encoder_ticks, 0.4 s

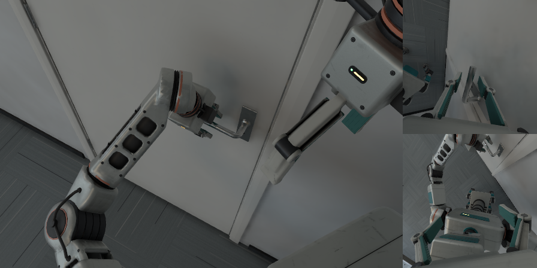R joints 170 5 -107 54 -74 150 164, 323 -7 1434, -5 21 -98, 32 -92 -21, 144. L joints 86 15 -54 86 -143 117 68, 634 2 1021, 18 -41 -90, 64 -64 42, 47. Torso joints 224. Camera 163 199 1824, 48 -17 -86, -28 -96 4
3978,2100,833,2666,1205,3755,3911,144,3029,2216,1432,3027,424,3377,2819,47,224

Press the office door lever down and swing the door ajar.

3977,2100,834,2667,1205,3754,3912,144,3024,2214,1430,3027,421,3372,2822,47,224
